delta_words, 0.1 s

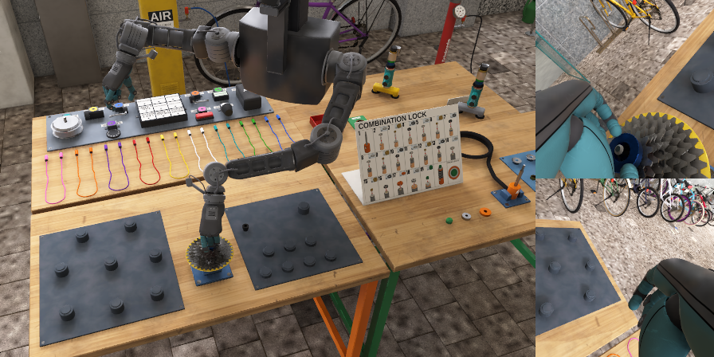R -457 921 1428, 1 100 1, -60 1 -80, 38, tips 15 11 114, 15 83 114, 6 44 74, -10 40 66. L -161 1183 1063, 0 100 -1, 5 1 100, 21, tips 17 -22 107, 17 -71 107, 7 -44 67, -10 -40 59. Base. Camera 1303, 1 65 76, 100 -2 0

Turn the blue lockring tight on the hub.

R right 0 open 1t500500500i500500500m500500500r500500499 L down 1 near 1 cw 26 close 15t500493498i501505498m500500497r500499498 B500500500
